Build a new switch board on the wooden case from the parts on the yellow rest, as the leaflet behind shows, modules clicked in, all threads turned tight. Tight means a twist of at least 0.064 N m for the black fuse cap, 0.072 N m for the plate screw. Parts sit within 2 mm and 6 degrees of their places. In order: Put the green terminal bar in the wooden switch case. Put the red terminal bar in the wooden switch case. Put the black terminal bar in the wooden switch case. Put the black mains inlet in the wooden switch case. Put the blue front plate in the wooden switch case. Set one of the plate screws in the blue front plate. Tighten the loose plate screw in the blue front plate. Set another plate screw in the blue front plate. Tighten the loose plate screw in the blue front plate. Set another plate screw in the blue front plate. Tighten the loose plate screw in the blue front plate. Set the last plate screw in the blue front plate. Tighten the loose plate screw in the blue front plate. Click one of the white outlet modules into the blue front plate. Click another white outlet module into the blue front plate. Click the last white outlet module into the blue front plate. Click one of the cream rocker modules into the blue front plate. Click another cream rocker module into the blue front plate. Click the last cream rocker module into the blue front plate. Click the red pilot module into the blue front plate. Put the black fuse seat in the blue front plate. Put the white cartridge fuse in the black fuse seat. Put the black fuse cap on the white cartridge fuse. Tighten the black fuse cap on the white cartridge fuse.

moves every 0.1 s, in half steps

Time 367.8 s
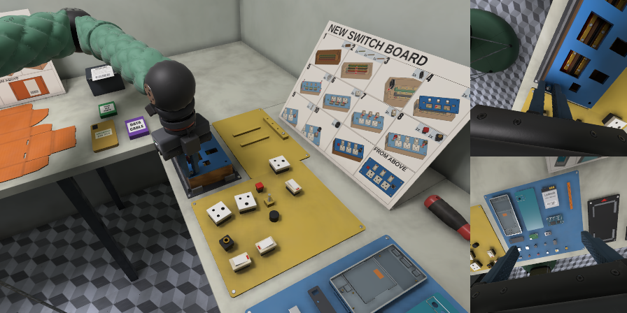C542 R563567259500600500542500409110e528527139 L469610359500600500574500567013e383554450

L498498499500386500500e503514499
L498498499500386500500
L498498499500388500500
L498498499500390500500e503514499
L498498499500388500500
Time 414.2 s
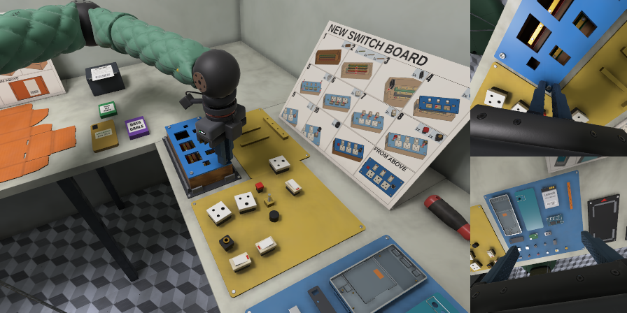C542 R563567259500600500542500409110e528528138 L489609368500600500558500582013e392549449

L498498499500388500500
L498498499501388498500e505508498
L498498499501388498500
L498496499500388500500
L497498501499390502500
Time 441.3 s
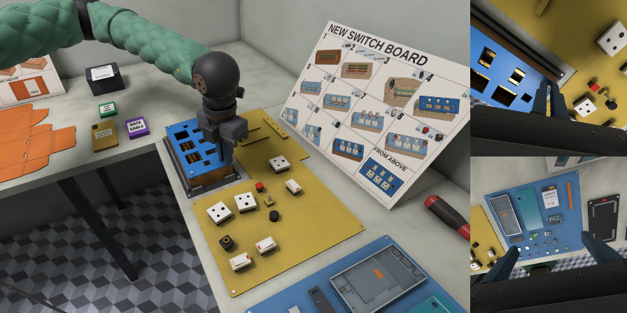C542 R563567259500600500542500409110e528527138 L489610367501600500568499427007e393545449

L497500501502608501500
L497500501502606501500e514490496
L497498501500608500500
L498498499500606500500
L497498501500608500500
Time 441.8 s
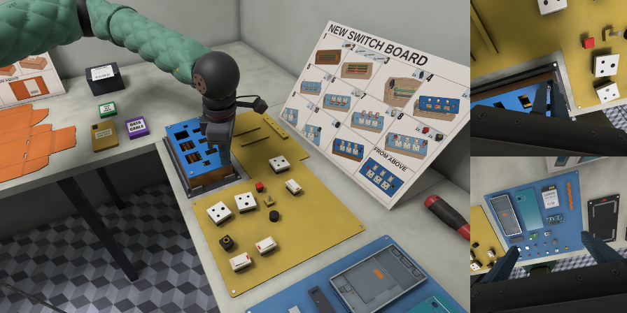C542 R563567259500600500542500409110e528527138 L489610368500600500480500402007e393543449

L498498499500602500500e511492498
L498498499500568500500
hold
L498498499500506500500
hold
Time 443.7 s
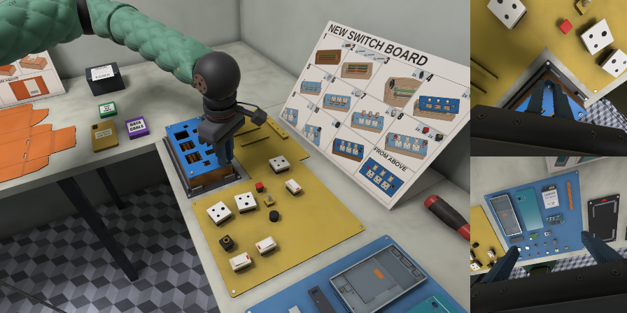C542 R563567259500600500542500409110e528527138 L489610368500600500443500418017e394541449

L498498499500486500500
L497498501500446500500
L497500501501406498500
L497500501501388498500e505512498
L498500499500384500500
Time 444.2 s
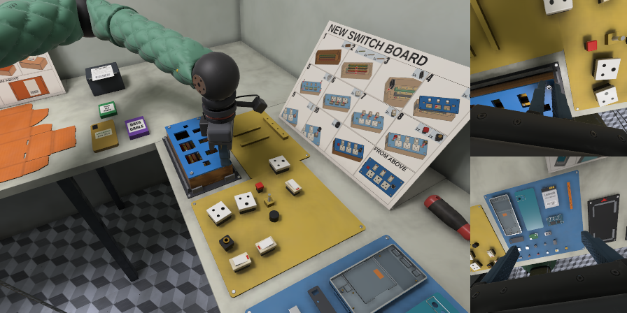C542 R563566259500600500542500409110e528527138 L489610368500600501506501400013e393543449

L498500499498384499500
L498500499498382499500
L498498499500384500500e504508499
L498500499500384500500
L498500499500382500500
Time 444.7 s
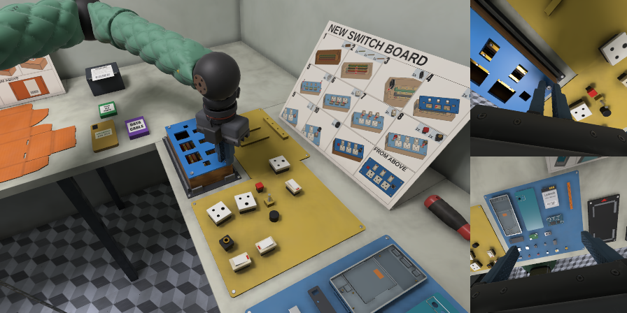C542 R564567259500600500542500409110e528527138 L489610368500600500584500445013e393545449

L497498501500382500500
L497498501501386498500e506516496
L498500499501384498500
L498498499500384500500e504508499
L498500499500386500500
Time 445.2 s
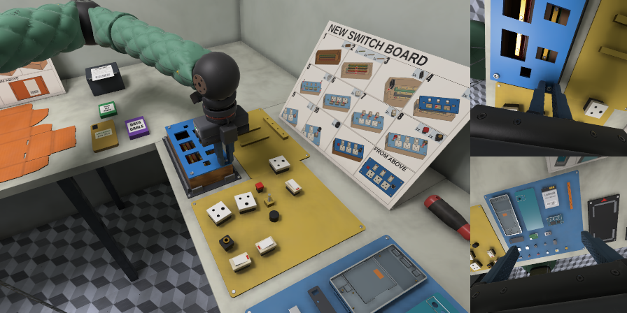C542 R563566259500600500542500409110e528527138 L489610368500600500584500554013e393549449

L500500500500386500500
L498500499501382498500
L498498499501382498500e503512499
L497498501500384500500
L498500499500402500500
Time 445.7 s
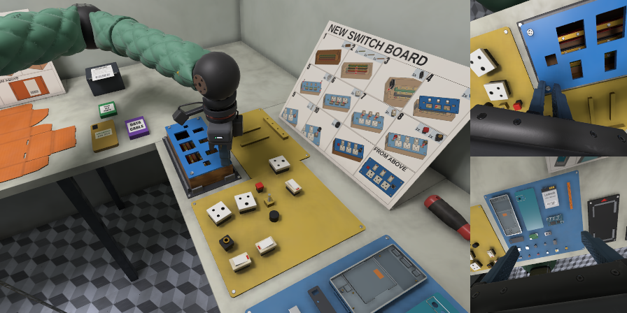C542 R563566259500600500542500409110e528527138 L489610368500600500497500600013e392551449

L498500499500444500500
L498498499500482500486
hold
hold
hold
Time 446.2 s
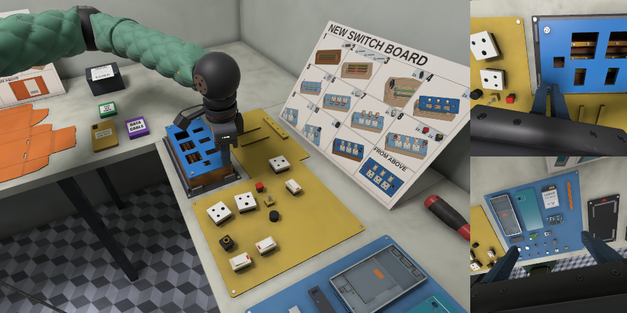C542 R563567259500600500542500409110e528527138 L489610368500600500481500598008e392553448

hold
hold
L497500501501518498500
L497500501501560498500
L498498499500600500500e508488501
L498500499500616500500
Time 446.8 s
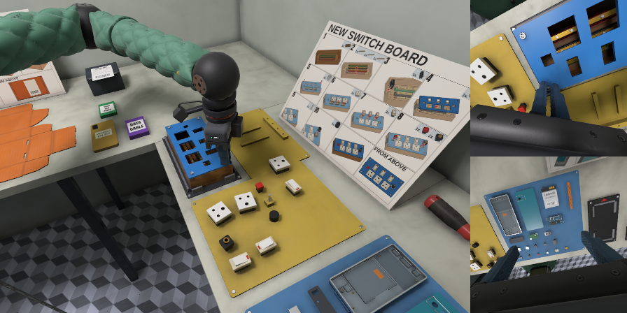C542 R563567259500600500542500409110e528527138 L489610368500600500529500596008e392551449

L498500499500618500500
L498500499500618500500
L498500499500618500500e509492499
L496500499500616500500
L496500501500618500500
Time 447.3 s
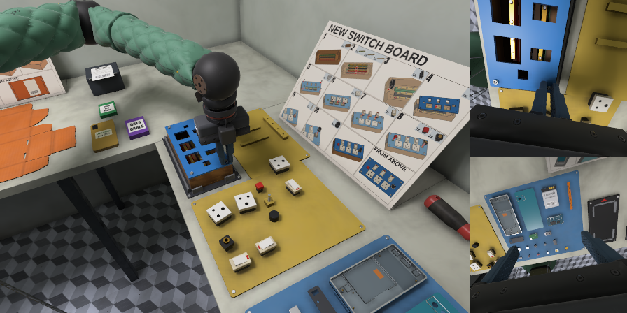C542 R563566259500600500542500409110e528527138 L489610368500600500594500533008e393548449

L496500501500620500500e510494497
L497500501500618500500
L497500501500618500500
L497500501502618501500e508490501
L497500501502618501500
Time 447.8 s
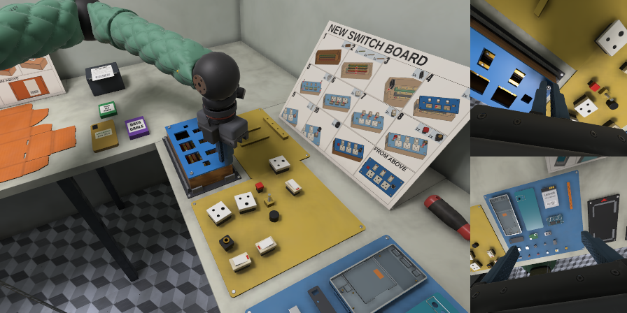C542 R563567259500600500542500409110e528527138 L489610367500600500575500433008e393546449

L497500501502616501500
L497500501500618500500
L496500501500616500500e506490500
L496500501500616500500
L497500501502602501500
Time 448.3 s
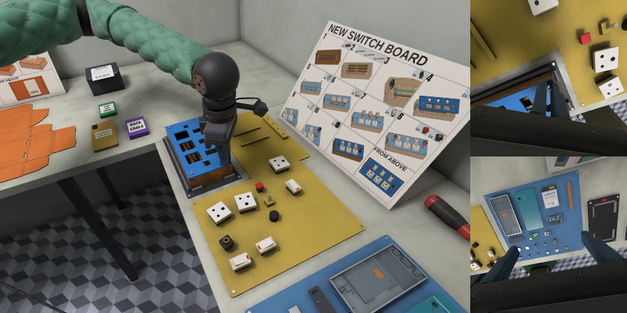C542 R563567259500600500542500409110e528527138 L489610367500600500480500402008e393543449

L499500502500558500500
hold
hold
L497498501500500500500
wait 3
L498498499500500500510
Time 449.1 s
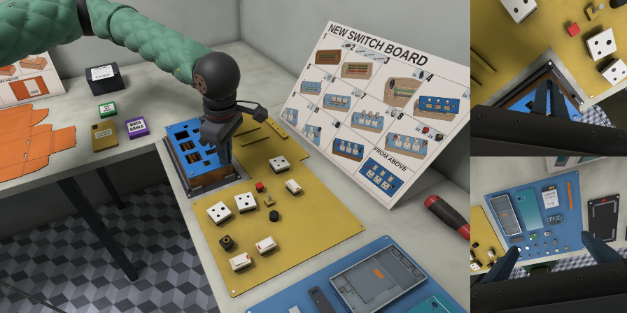C542 R563567259500600500542500409110e528527138 L489610368500600500455500411008e393542449

L498498499500500500508
hold
hold
hold
L499486497500498500500
L500470494501494498500
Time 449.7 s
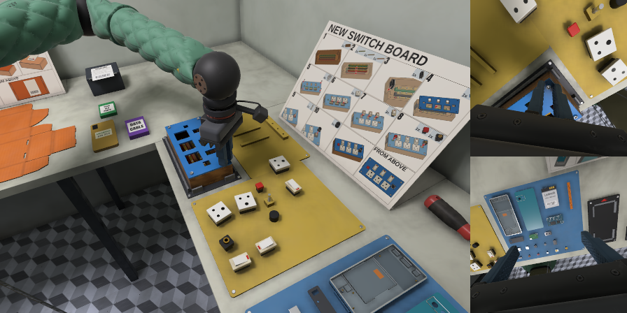C542 R563567259500600500542500409110e528527138 L489610367500600500456500410016e394542449

L509464474501478498500
L521472446500456500532
L532486420500436500500
L539498406500424500500e607514461
L538514409500428500500
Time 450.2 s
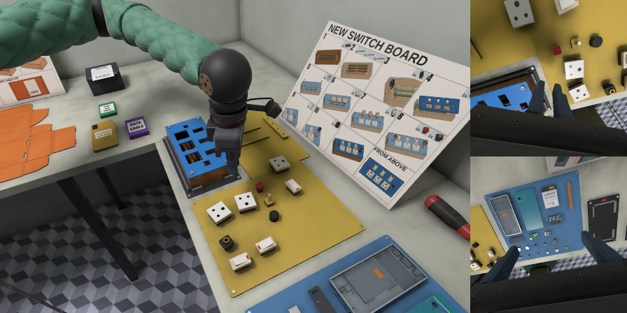C542 R564567259500600500542500409110e528527138 L495605352500600500497500400016e410543444

L529534428500442500500
L515546457498462499500
L504546482498482499500
L497530497
L496514499
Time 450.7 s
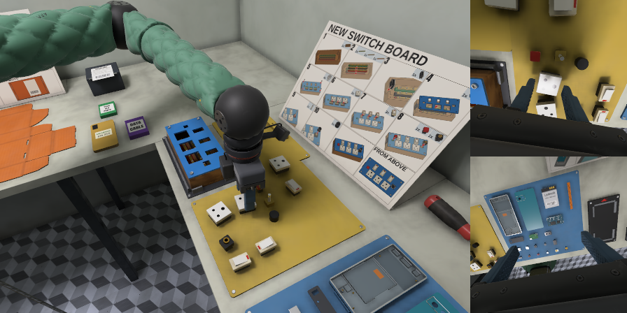C542 R563566259500600500542500409110e528527139 L500615342500600500527500404048e420549439

hold
hold
hold
hold
L497496503
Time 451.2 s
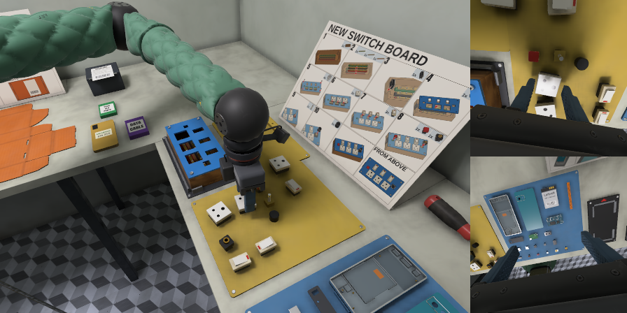C542 R564567259500600500542500409110e528527138 L500615342500600500527500404048e420550439

L496496505
hold
hold
hold
L498500499
L498504499
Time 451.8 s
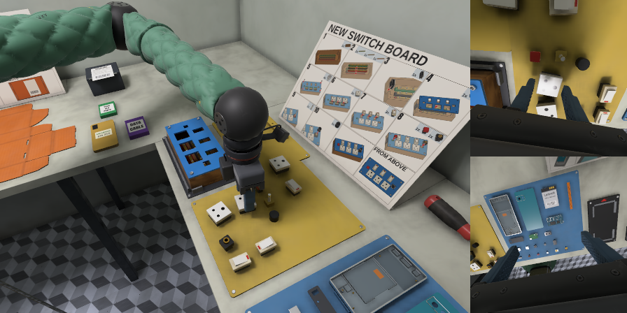C542 R564567259500600500542500409110e528527138 L500615342500600500527500404048e420550439

L498510499501498498500
L498514499
L497510501500500500500
L497502501500500500460
L497498501500500500460
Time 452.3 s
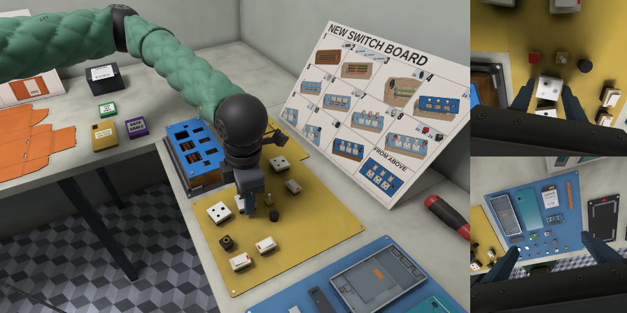C542 R564567259500600500542500409110e528527138 L500618342500600500527500404048e420551439

L496496499500500500460
hold
L497498501500500500490
L497498501500500500490
L497494501500500500490
L497474501
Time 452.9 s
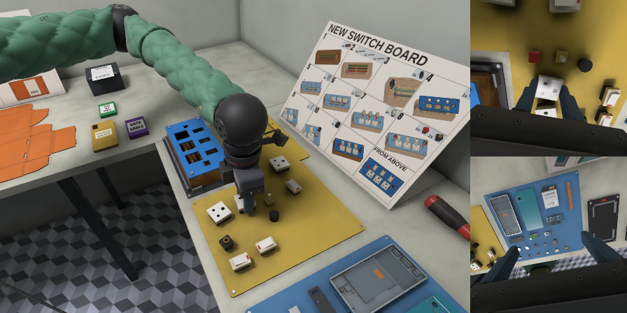C542 R564567259500600500542500409110e528527138 L500617342500600500527500404039e420551439

L494452504500496500500
L486430516500486500500
L472422533500470500500e465462522
L452434560498446499500e429470533
L434460581500426500500e401482540
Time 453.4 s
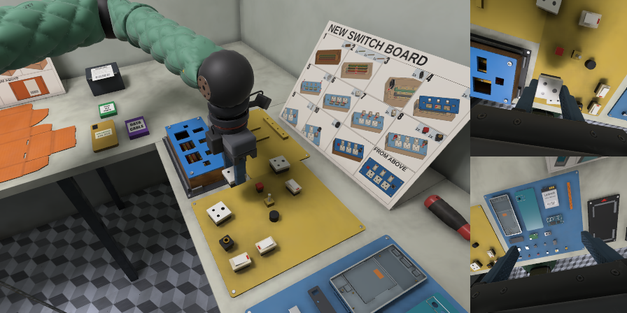C542 R564567259500600500542500409110e528527139 L493602351500600500553500416039e412543443

L421480600500412500500e378492540
L420492602500410500500e369496537
L420498603500408500500e362496531
L418500603500406500500e361496522
L419498601500406500500e362496514
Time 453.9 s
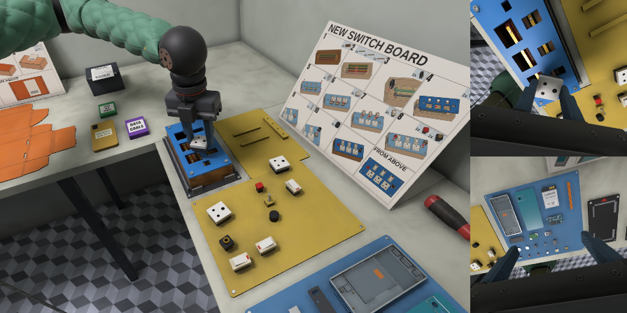C542 R563567259500600500542500409110e528527138 L472601377501600500598499482039e375541453

L421498600500408500500e366490507
L429502588500418500500
L441508573500432500500
L462518548500456500500
L481526523500478500500
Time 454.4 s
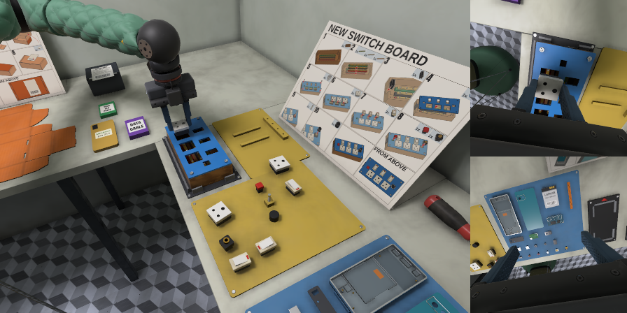C542 R563566259500600500542500409110e528528138 L458603395501600500592499538039e346539453

L493520508
L498504499502498501500
hold
L499496497500500500500
L499498497
